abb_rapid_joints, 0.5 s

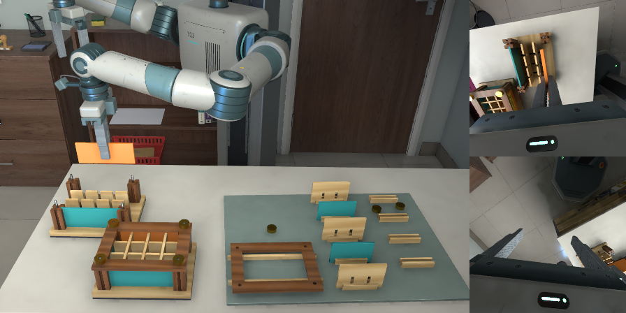R joints 119 54 -88 122 -62 102 -109, 453 -272 310, 0 0 -100, 0 100 0, 128. L joints 94 25 -82 92 -86 100 17, 628 97 177, -1 0 -100, -78 -63 1, 5. Torso joints 596. Base. Camera 1204 1005 801, -66 -53 -52, -63 77 1
T_ROB_R: MoveAbsJ [118.5,54.3,-87.9,121.5,-62.2,102.3,-109.3], vmax, fine, tool0;
T_ROB_R: g_MoveTo 128.0;
T_ROB_L: MoveAbsJ [93.6,25.1,-82.0,92.4,-86.0,99.6,16.8], vmax, fine, tool0;
T_ROB_L: g_MoveTo 5.1;
Set_torso [596.3];
Set_base [0.0,0.0,0.0];

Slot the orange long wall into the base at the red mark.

T_ROB_R: MoveAbsJ [118.5,54.3,-87.9,121.5,-62.2,102.3,-109.4], vmax, fine, tool0;
T_ROB_L: MoveAbsJ [93.8,21.8,-82.3,89.3,-86.9,99.3,16.3], vmax, fine, tool0;
T_ROB_L: g_MoveTo 0.1;
